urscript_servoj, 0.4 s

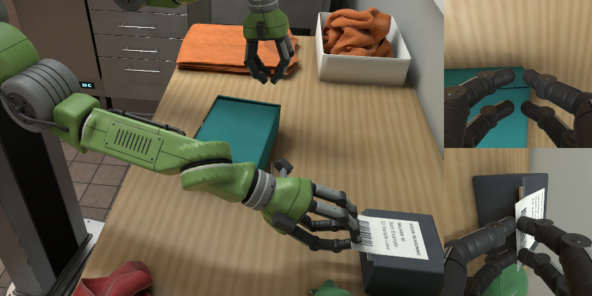R joints 9 14 21 53 43 -34 -30, 772 -236 82, 89 14 -43, 43 7 90, 0, tips 19 -7 147, 18 6 147, -18 6 147, -18 -7 146. L joints -9 -1 59 57 48 -134 -122, 568 127 137, 16 0 -99, 99 -1 16, 7, tips 18 12 146, 18 -11 146, -18 -11 146, -18 11 146. Torso joints 828. Base. Camera 709 -727 613, -22 75 -63, 96 28 0
servoj([0.1560, 0.2527, 0.3619, 0.9328, 0.7492, -0.6019, -0.5177]) # right
rq_move(255) # right
set_thumb([0.019, -0.007, 0.147]) # right
set_index([0.018, 0.006, 0.147]) # right
set_middle([-0.018, 0.006, 0.147]) # right
set_ring([-0.018, -0.007, 0.146]) # right
servoj([-0.1563, -0.0165, 1.0375, 0.9879, 0.8447, -2.3428, -2.1374]) # left
rq_move(242) # left
set_thumb([0.018, 0.012, 0.146]) # left
set_index([0.018, -0.011, 0.146]) # left
set_middle([-0.018, -0.011, 0.146]) # left
set_ring([-0.018, 0.011, 0.146]) # left
set_torso([0.828])
set_base([0.000, 0.000, 0.0000])

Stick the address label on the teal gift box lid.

servoj([0.1541, 0.2598, 0.3574, 0.9248, 0.7474, -0.5985, -0.5182]) # right
rq_move(254) # right
set_thumb([0.019, 0.018, 0.131]) # right
set_index([0.018, -0.032, 0.121]) # right
set_middle([-0.018, -0.030, 0.122]) # right
set_ring([-0.018, 0.027, 0.122]) # right
servoj([-0.1564, -0.0148, 1.0365, 0.9867, 0.8443, -2.3423, -2.1376]) # left
rq_move(241) # left
set_index([0.018, -0.011, 0.147]) # left
set_ring([-0.018, 0.011, 0.147]) # left
set_base([0.000, 0.000, 0.0002])
